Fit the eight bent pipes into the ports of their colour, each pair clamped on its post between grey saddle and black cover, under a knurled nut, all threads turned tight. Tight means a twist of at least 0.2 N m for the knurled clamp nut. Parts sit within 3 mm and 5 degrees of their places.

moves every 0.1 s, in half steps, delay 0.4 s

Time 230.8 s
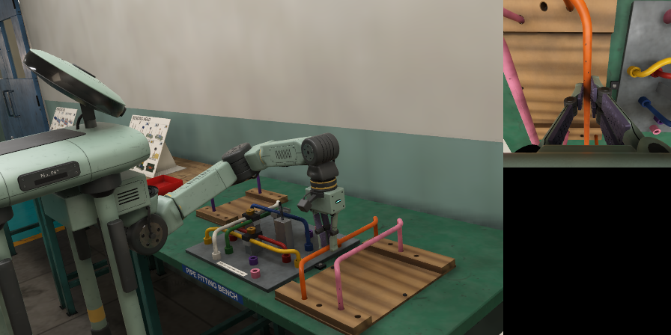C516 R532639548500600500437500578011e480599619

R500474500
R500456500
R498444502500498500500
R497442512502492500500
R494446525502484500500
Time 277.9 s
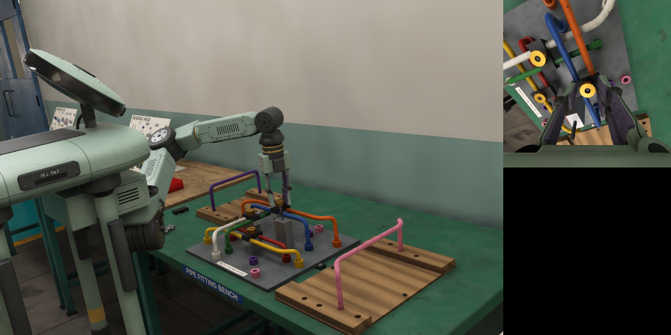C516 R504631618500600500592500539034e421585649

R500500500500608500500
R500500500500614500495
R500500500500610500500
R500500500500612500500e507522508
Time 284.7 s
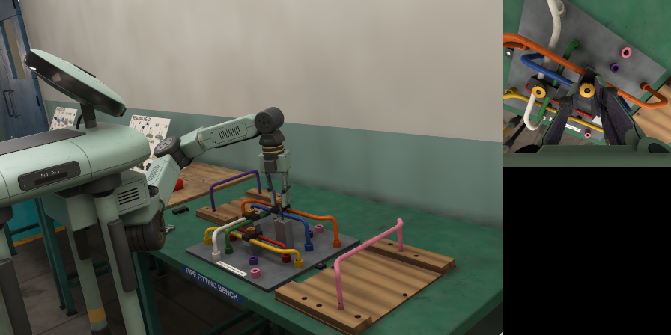C516 R505631618500600500589500454024e424593651

R498500500500616500500e498494498
R498498500500614502500e502504502
R498498500500612502500e498492498
R498498500500616502500
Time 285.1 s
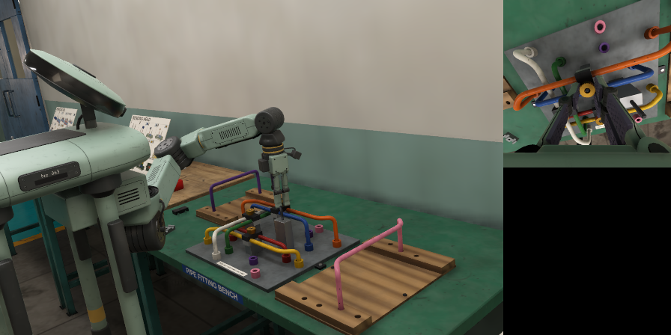C516 R505631618500600500517500401024e424594652

R498498500500616500500e496494498
R498498502500616500500e498500500
R498498502500616500500e496492498
R498498502500614502500e502504502
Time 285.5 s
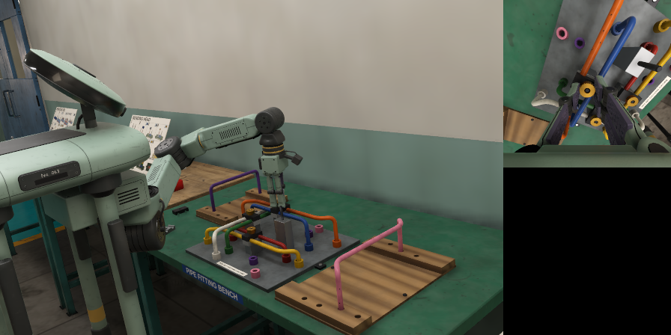C516 R505631618500600500449500414024e424594652

R498498502500616502500e498494498
R498498502500614500500e502502500
R498498502502612500500e498494498
R498498502502602500500e500498500
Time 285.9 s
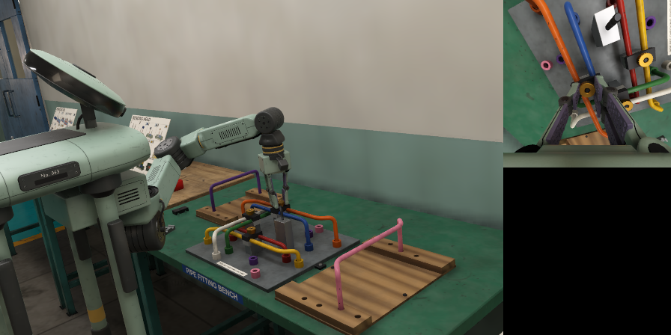C516 R505631618500600500401500489024e424594652

R498498502500588500500
R498498502500576502500e500496498
R498498502500562500500e496488496
R498498502502548500500
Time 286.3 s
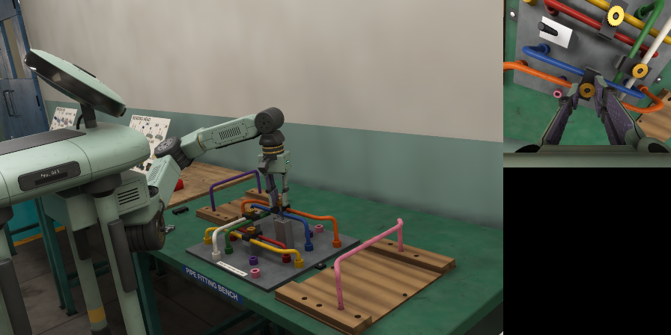C516 R505631618500600500422500562024e424594652

R498498502502536500500
R498498502500524500500
R498498502500516500500
hold
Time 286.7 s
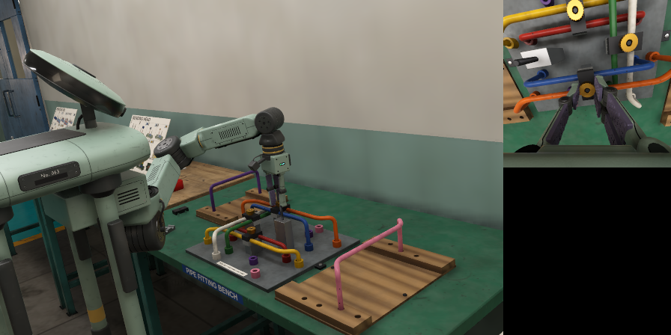C516 R504631618500600500454500589024e424594652

hold
R500500500500500500500
hold
hold
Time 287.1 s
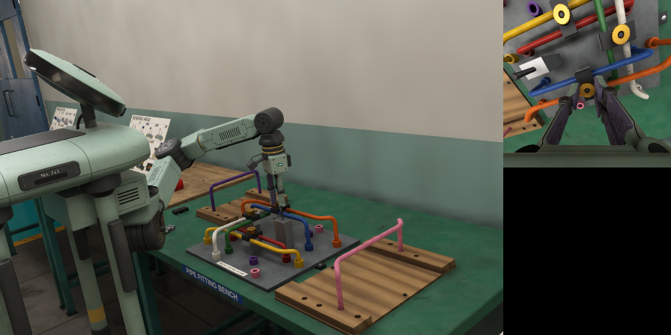C516 R504631618500600500469500595024e424595652

hold
R500500500500500500512
hold
hold
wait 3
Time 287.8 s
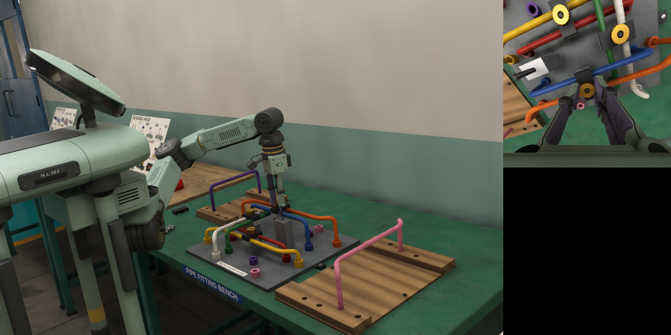C516 R504631618500600500469500595026e424595652

R500486502
R498470502500500502500
R498452502
R496442502500498500535
R481446509500488500500
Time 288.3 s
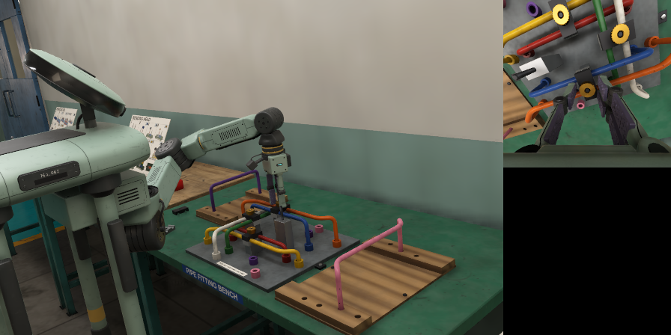C516 R504631618500600500469500595036e424596652

R465460517500478500500
R452478526500468500500
R444490530500462500500
R440498533500460500500
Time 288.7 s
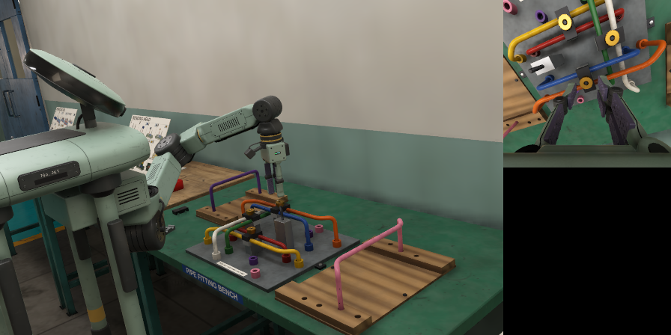C516 R503620619500600500466500594040e424590650

R438504531500460502500
R440508531500460502500e427494495
R440510531500460502500
R440512533500460500500
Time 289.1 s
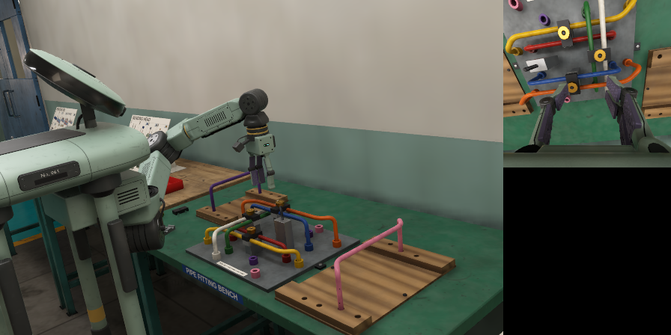C516 R493617624500600500446500584069e415588651

R440514533500460500500
R440514531500460500500
R438516531500460502500
R440516531500460502500
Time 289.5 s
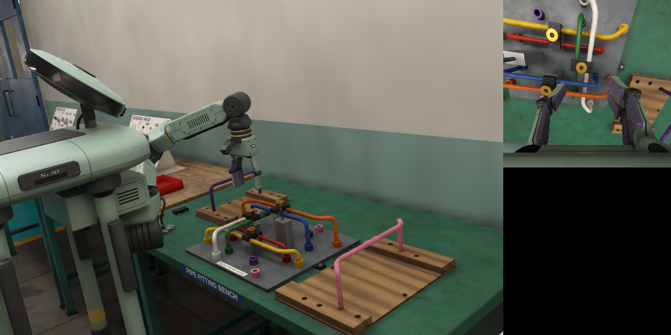C516 R479619631500600500422500563071e396588649

R440518533500460502500
R438516533500460500500e430504473
R438516531500460500500
R438516531500460500500
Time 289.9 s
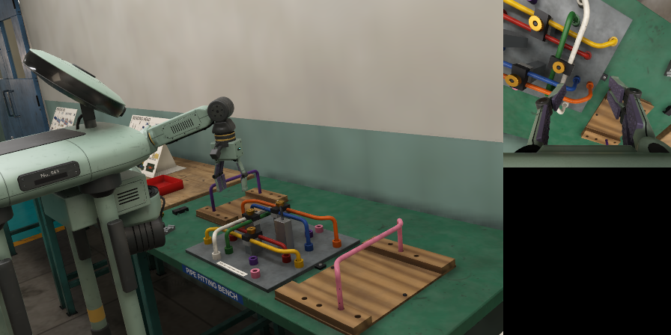C516 R467622637500600500408500538071e382590646

R442518530500462500500
R440518533500460502500
R440516533500460502500
R440516531500460500500
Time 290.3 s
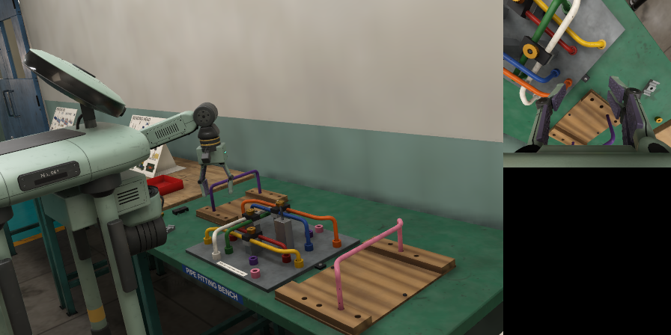C516 R454626643500600500401500510071e367592640

R438516531500460500500
R438518533500460502500e453504461
R440518533500460502500e457502461
R440520531500460500500e459504461
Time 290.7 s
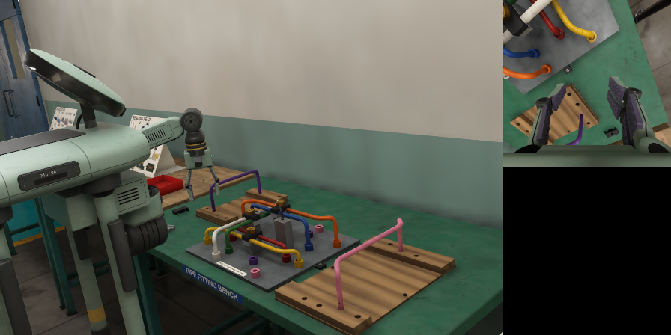C516 R443629649500600500401500485071e359594636

R440520531500460500500e459510463
R438522533500460500500
R438524531500460502500
R438528531500460502500
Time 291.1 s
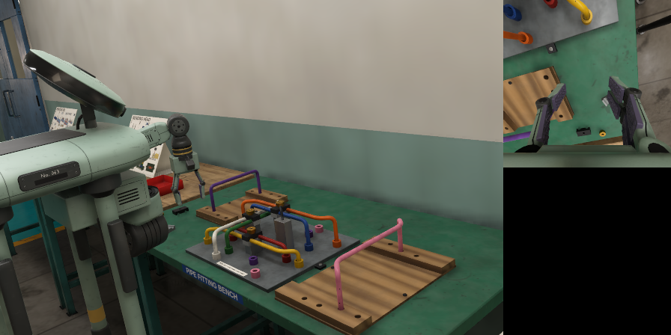C516 R430633655500600500409500458071e349595628

R442532530502460500500
R444538530502462500500
R450544526500466500500
R461548519500476502500
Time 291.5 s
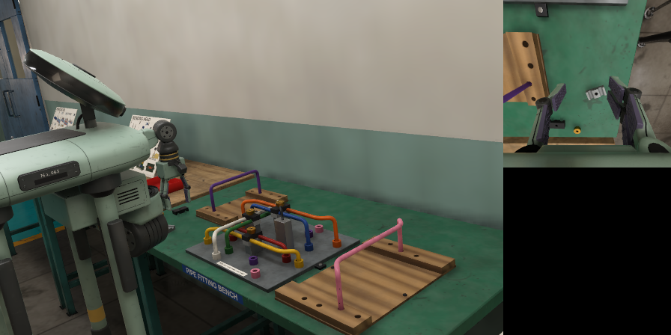C516 R417637661500600500425500434071e341598620

R473552514500484502500
R488540507502492500500
R496526502
R500512500
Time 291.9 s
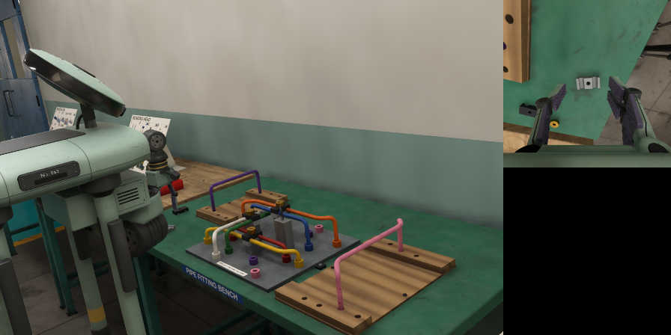C516 R406646667500600499445500417071e336601614

hold
hold
hold
R500508498
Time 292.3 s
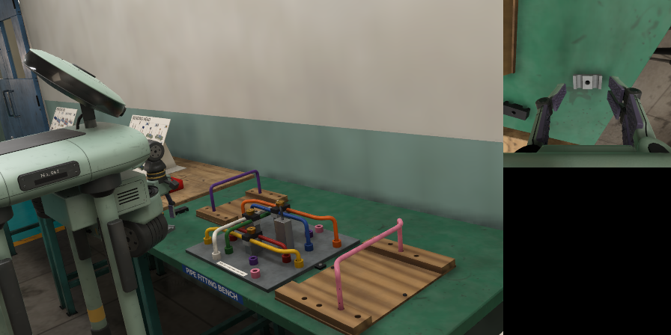C516 R404653668500600500449500414071e334606612

R500518498
R500528498
R500532500
R502526500
R502518500
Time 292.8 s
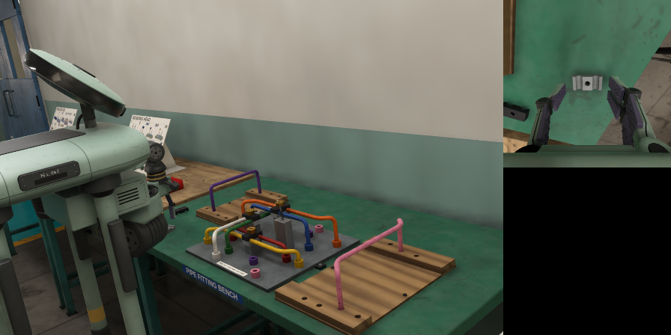C516 R404655668500600500449500414071e334607612

R500508500
hold
hold
R500500500500500500460
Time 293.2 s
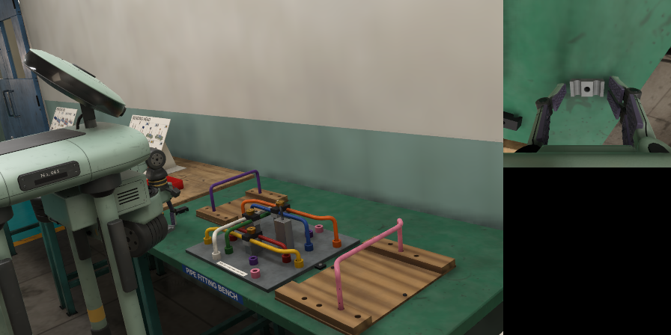C516 R404660668500600500449500414071e333609612

R500500500500500500460
R500500500500500500460
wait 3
R500500500500500500460
R500500500500500500460
R500500500500500500490
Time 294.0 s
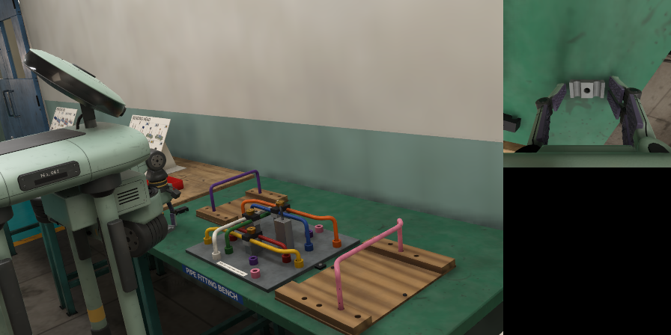C516 R404661668500600500449500414071e333610612

R500500500500500500490
R500500500500500500490
hold
hold
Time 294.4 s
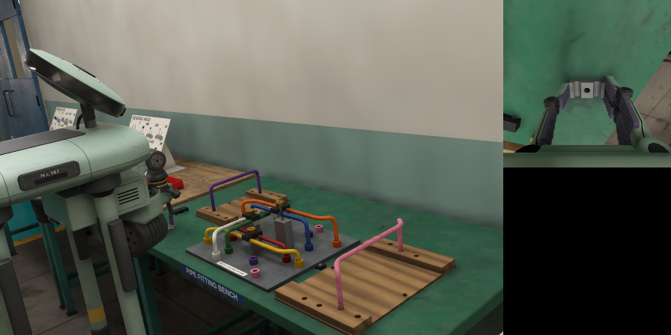C516 R404661668500600500449500414056e333610612

hold
R500488500
R502474498
R511454491500496500500
R527440480498490500500
R547434464500484500500
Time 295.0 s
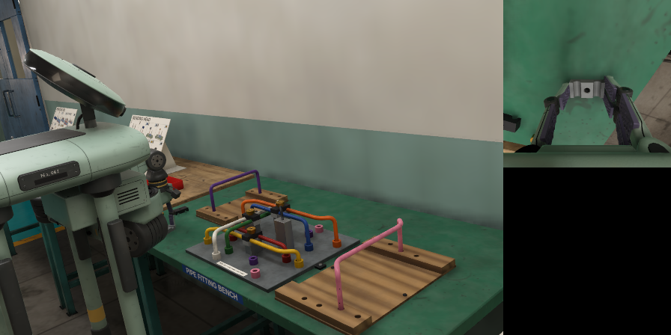C516 R404661668500600500449500414055e333609612

R565438451500478500500
R576446442500474500500
R582452440498472500500e540436521
R584458438498470500500e544440523
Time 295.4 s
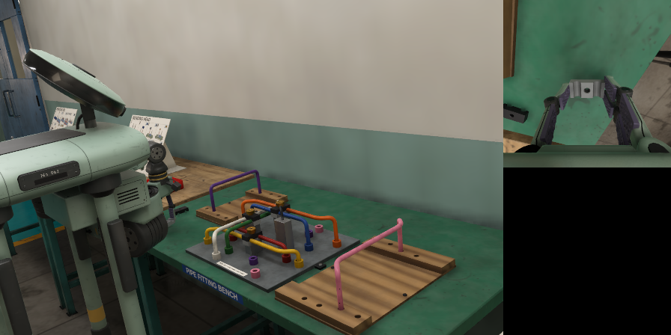C516 R407652666500600500452500412055e334605613

R585462435498470498500e549466538
R585466435500470498500e551478544
R586466437500470498500e560484552
R587466435498470498500e571488559
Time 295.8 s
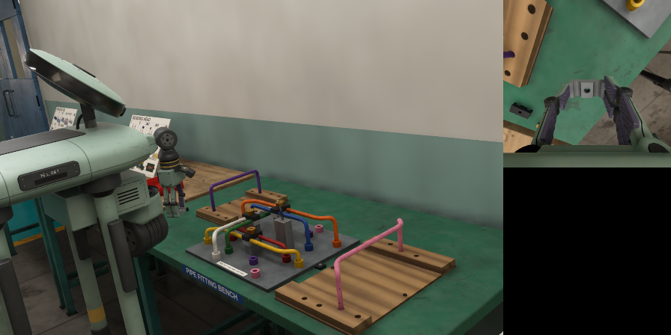C516 R421641655499600501467500405055e341593617

R587468435498470498500e579502568
R584468438498470500500e587496562
R587468433500470500500e599490557
R585468435500470500500e602482545
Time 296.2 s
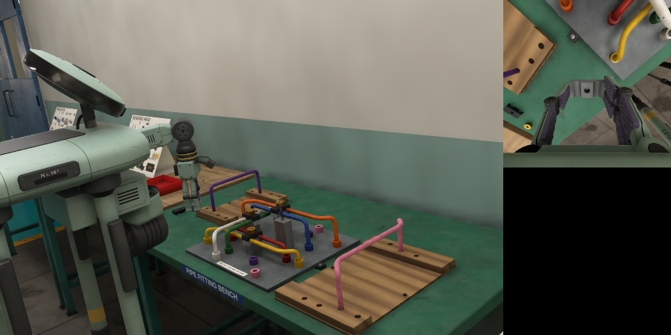C516 R439633642499600501489501401055e352586625

R585466435500470498500e603474532
R585466435500470498500e604472522
R585468435500470498500e614486524
R585472435500472498500e618492519
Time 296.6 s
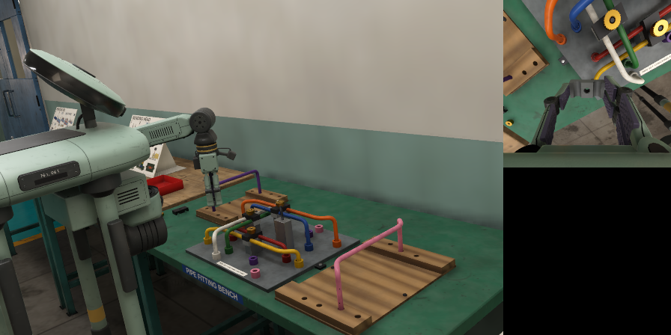C516 R457626629499600500510500401055e369584638

R586472437498470498500e621494511
R585476435500470500500e618492501
R587480433500470498500e618494491
R580492440500472498500e607502488
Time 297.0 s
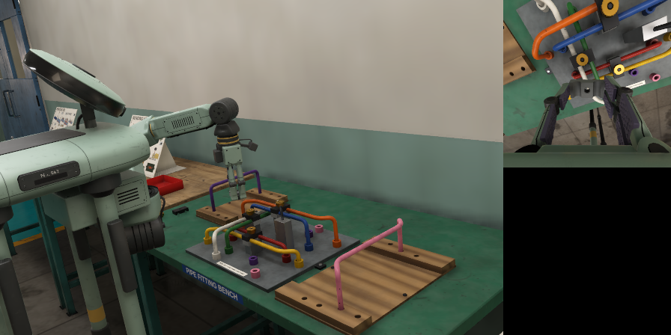C516 R475619616499600501531501405055e392579644

R572504444500474498500e593504485
R553524460500480498500e563506489
R532536478500488498500e540518499
R513534491e525532510
